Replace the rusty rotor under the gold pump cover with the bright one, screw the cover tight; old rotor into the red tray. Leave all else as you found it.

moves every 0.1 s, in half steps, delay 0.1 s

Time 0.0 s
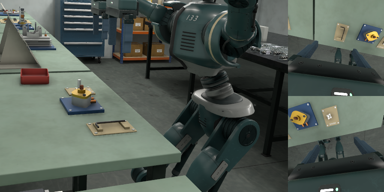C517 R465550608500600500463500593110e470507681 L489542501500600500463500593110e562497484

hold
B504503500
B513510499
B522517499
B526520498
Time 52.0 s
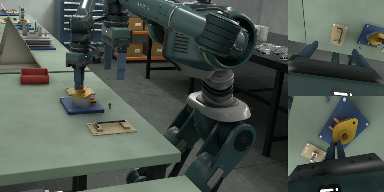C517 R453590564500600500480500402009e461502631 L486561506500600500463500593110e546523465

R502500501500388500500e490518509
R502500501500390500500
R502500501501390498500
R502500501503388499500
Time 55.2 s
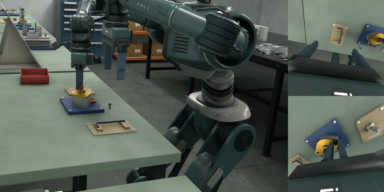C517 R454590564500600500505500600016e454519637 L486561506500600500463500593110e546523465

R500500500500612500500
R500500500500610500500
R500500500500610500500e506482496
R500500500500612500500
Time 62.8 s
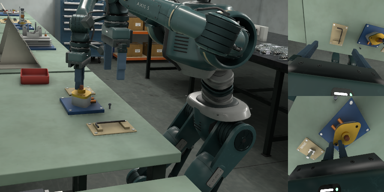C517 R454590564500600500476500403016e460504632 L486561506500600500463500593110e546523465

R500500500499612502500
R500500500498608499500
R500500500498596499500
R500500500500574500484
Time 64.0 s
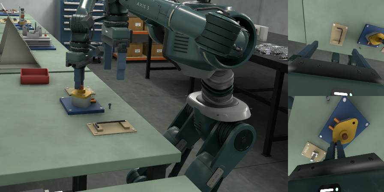C517 R453590564500600500491500400009e460504632 L486561506500600500463500593110e546523465

R500498500500390500500
R500498500500390500500
R500498500500390500500
R500498500500388500500
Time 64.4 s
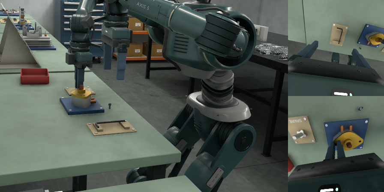C517 R453590564500600500567500426009e458510635 L486561506500600500463500593110e546523465

R502500501500388500500e494514504
R502500501500390500500
R502500501502388501500
R502500501503388499500
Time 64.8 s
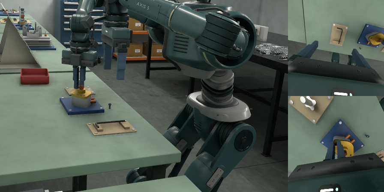C517 R453589564500600499599500489009e457512636 L486561506500600500463500593110e546523465

R502500501501388498500
R502500501501390498500e497512503
R502500501500388500500
R502500501500388500500
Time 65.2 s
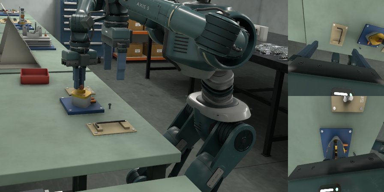C517 R453589564500600500575500566009e455516637 L486561506500600500463500593110e546524465

R502500501501388498500
R502500501503390499500
R502500501502390501500e498508499
R502500501500388500500
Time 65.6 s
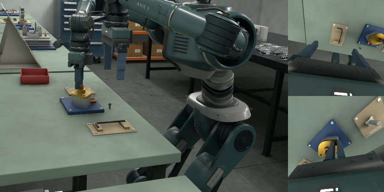C517 R453589564500600500491500600009e454520637 L486561506500600500463500593110e546524465

R502500501501388498500
R502500501501390498500
R502500501500402500500e499502502
R502500501500422500500
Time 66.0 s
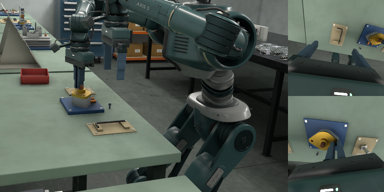C517 R453589564500600500422500563009e454522638 L486561506500600500463500593110e546523465

R502500501502454501500
hold
hold
hold
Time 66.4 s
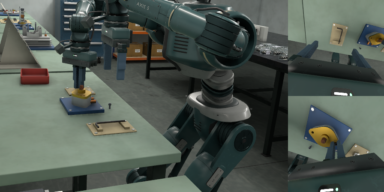C517 R453589564500600500411500546009e454522638 L486561506500600500463500593110e546523465

R502500501501532498510
R502500501501566498507
R502500501500590500500
R500500500500600500500
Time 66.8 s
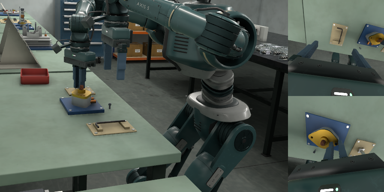C517 R453589564500600500430500571016e454522637 L486561506500600500463500593110e546523465

R500500500500606500500
R500500500500608500500e503484497
R500500500500608500500
R500498500500608500500
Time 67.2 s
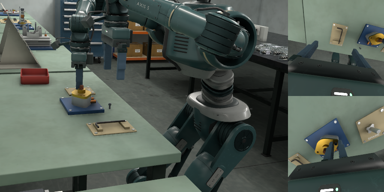C517 R453589564500600500512500599016e454519637 L486561506500600500463500593110e546523465

R500500500500608500500
R500500500499608502500e505482498
R500500500499608502500
R500500500500608500500
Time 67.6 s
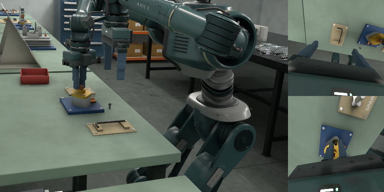C517 R453589564500600500573500568016e455517637 L486561506500600500463500593110e546523465

R500500500500608500500
R498500499500608500500e506482496
R500500500498608499500
R500500500500608500500
